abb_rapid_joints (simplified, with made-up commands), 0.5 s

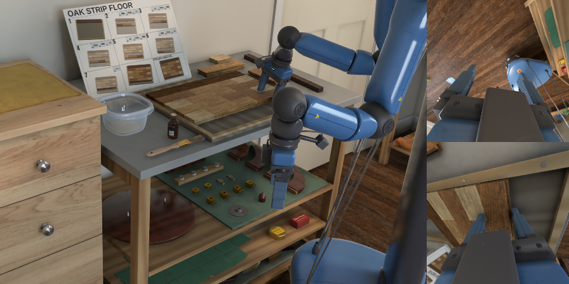R joints 5 -14 120 -10 -93 128, 385 -280 838, 19 -19 -96, -68 68 -27, 61. L joints 39 7 108 0 -115 -39, 381 457 888, 0 0 -100, 0 -100 0, 94. Torso joints 701. Base. Camera 500 1690 1626, 3 -89 -45, -100 -7 7
T_ROB_R: MoveAbsJ [4.9,-14.2,119.5,-10.0,-93.1,128.2], v10, fine, tool0;
T_ROB_R: g_MoveTo 61.1;
T_ROB_L: MoveAbsJ [38.7,7.2,108.0,0.0,-115.1,-38.7], v10, fine, tool0;
T_ROB_L: g_MoveTo 94.0;
Set_torso [701.2];
Set_base [0.0,0.0,0.0];

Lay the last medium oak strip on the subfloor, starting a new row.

T_ROB_R: MoveAbsJ [5.5,-14.2,124.8,-9.9,-98.0,123.6], v80, fine, tool0;
T_ROB_R: g_MoveTo 69.0;
Set_base [0.1,-0.1,0.0];
